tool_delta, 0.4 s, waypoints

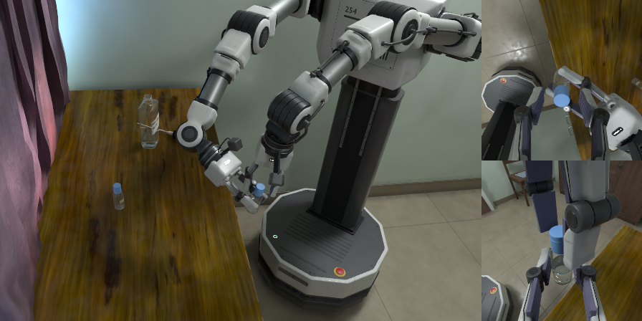R 90 699 748, 75 42 -52, -57 -1 -82, 27. L 96 652 744, -15 98 9, -99 -16 7, 50. Camera 906, 5 61 79, 100 -8 0

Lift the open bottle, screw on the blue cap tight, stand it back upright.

R500500500500500500494 L500499489
